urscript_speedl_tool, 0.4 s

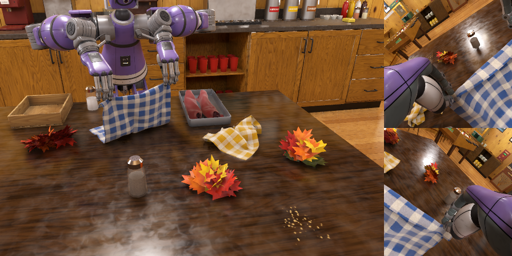R -270 324 893, 4 100 -5, 58 -6 -82, 0, tips 15 48 121, 21 56 125, 4 51 123, -13 50 122. L -91 317 1023, 2 100 -6, -35 6 93, 0, tips 14 -44 122, 21 -56 125, 5 -55 123, -13 -54 122. Base. Camera 1258, 0 44 90, 100 0 0

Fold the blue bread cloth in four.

speedl(in_tool([0.000, -0.057, 0.038, 0.04, 0.00, -0.02]), a=5) # right
rq_move(255) # right
set_thumb([0.000, 0.000, 0.000]) # right
set_index([0.000, 0.000, 0.000]) # right
set_middle([0.000, 0.000, 0.000]) # right
set_ring([0.000, 0.000, 0.000]) # right
speedl(in_tool([0.013, 0.065, 0.042, -0.03, -0.02, -0.13]), a=5) # left
rq_move(255) # left
set_thumb([0.000, 0.000, 0.000]) # left
set_index([0.000, 0.000, 0.000]) # left
set_middle([0.000, 0.000, 0.000]) # left
set_ring([0.000, 0.000, 0.000]) # left
set_base([0.000, 0.000, 0.000])
